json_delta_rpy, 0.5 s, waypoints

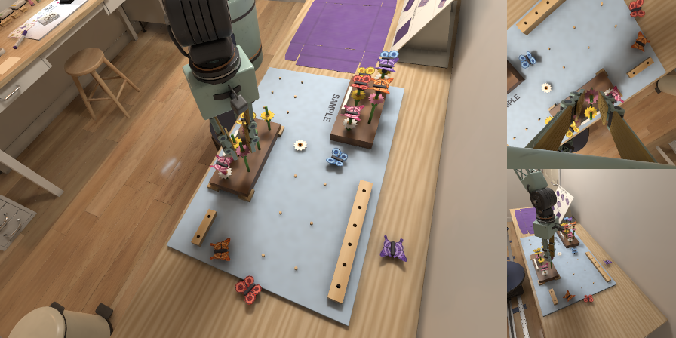R 762 170 978, 0 0 -100, 43 -90 0, 35. Base. Camera 1179 317 1531, -53 -17 -83, -7 99 -15

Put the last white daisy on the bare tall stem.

{"arm": {"position": {"x": 0.1, "y": 0.0, "z": -0.2}, "rotation": {"roll": 0.1, "pitch": -0.1, "yaw": 0.1}, "grip": 0.30}}
